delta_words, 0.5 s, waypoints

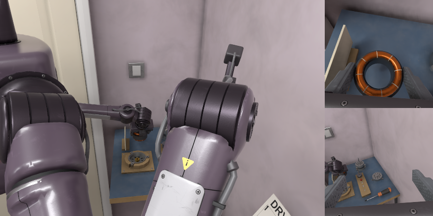R 127 203 472, 20 33 92, 98 3 -22, 110. L -109 625 1034, -15 77 62, 97 0 24, 77. Base. Camera 707, 1 42 91, 100 -1 0

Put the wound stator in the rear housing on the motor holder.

R near 1 tipaway 0 L left 15 up 18 near 90 cw 27 close 10 B500500500
